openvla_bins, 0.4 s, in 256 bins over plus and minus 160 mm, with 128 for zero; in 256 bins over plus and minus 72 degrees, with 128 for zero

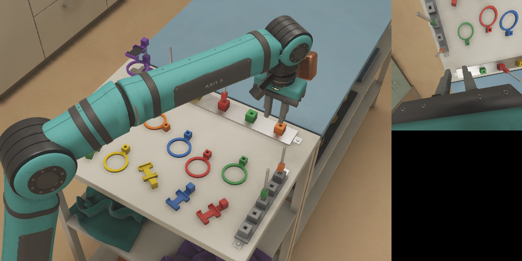R 191 -38 1243, 1 66 75, -85 -39 35, 27. Camera 1089, -1 -67 -74

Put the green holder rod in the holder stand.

113 189 83 128 128 128 62
